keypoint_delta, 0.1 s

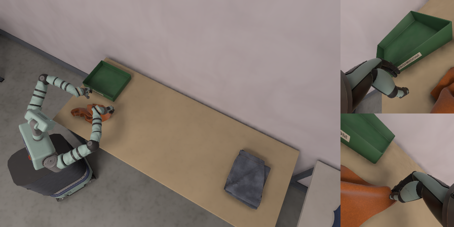R -477 1860 920, 0 100 0, 73 0 68, 0, tips 14 32 106, 18 44 106, 3 43 106. L -684 1850 1086, -2 100 -5, -24 -5 -97, 40, tips 13 -13 104, 18 -66 105, 4 -66 105. Base. Camera 2741, 2 90 44, 100 -2 0

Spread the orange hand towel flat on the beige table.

R500500500t502535481i498477488m501488493 L502502500500499495502500504t500500500i500500500m500500500 B500500500
